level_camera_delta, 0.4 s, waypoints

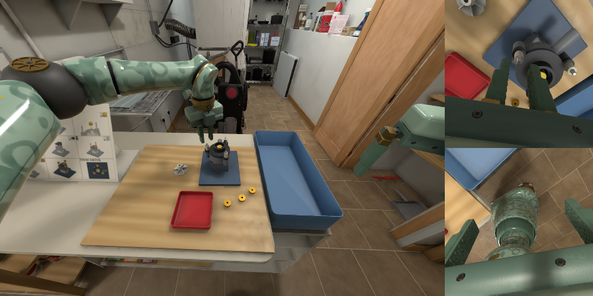R 310 209 155, 0 100 0, 88 0 -47, 110. L -57 318 426, -1 100 1, 86 0 50, 23. Camera 493, 0 65 76, 100 0 0

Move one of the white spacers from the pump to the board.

R500500500 L500539500
